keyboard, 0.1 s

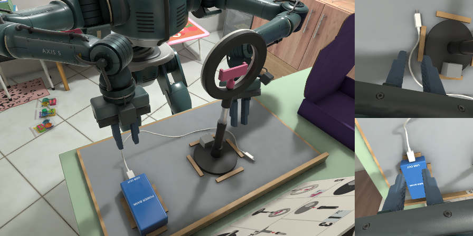R -102 448 390, 5 99 -12, 88 2 48, 27. L 194 516 531, 7 89 -45, -91 -13 -39, 25. Base. Camera 598, 2 69 72, 100 -3 0

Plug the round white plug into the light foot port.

L> d6 f6 s17 q4 l1
